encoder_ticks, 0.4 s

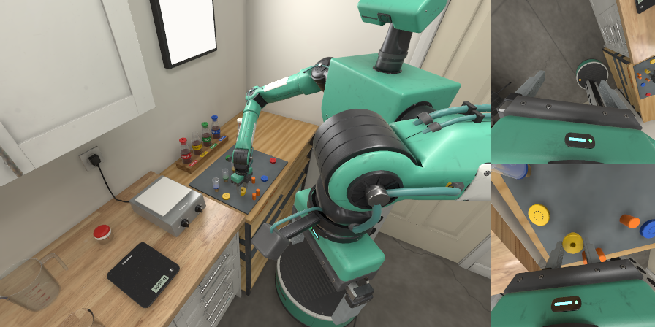R joints 46 49 -85 106 -126 72 -61, 453 -239 59, 0 0 -100, -84 -54 0, 39. L joints -24 127 29 95 123 -87 21, 542 451 588, 0 0 -100, 0 -100 0, 110. Torso joints 886. Base. Camera 689 583 932, -23 -74 -64, -95 30 -1
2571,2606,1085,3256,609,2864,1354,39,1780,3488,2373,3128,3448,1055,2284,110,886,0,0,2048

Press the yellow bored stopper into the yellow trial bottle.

2631,2695,1127,3312,701,2909,1291,30,1780,3488,2373,3128,3448,1055,2284,110,886,0,0,2048
